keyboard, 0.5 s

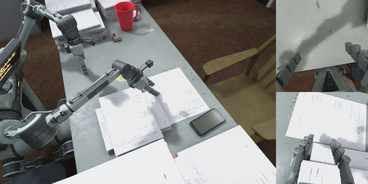R 49 650 481, 53 82 20, 36 0 -93, 50. L -299 612 603, 0 100 0, 36 0 -93, 116. Camera 712, -3 81 58, 100 4 0

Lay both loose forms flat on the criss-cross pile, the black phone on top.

R> d17 f22 w6
